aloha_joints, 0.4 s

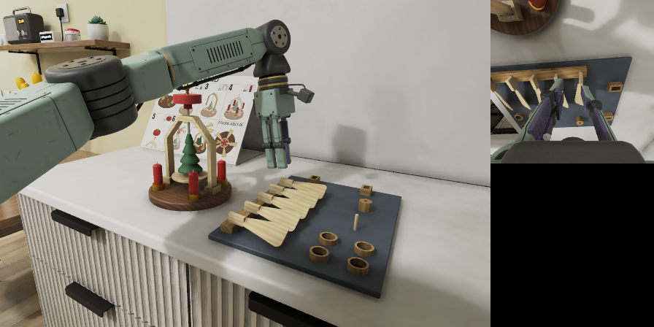R joints -21 106 84 44 72 102 70, 884 -70 94, -3 -18 -98, 99 -14 0, 30. Torso joints 618. Base. Camera 284 -284 268, 86 43 -28, 46 -89 2
[-0.363, 1.848, 1.474, 0.770, 1.264, 1.778, 1.229, 0.25, 0.618, 0.000, 0.000, 0.000]

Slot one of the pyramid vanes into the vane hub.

[-0.289, 1.823, 1.487, 0.631, 1.271, 1.765, 1.227, 0.25, 0.618, 0.000, 0.000, 0.000]
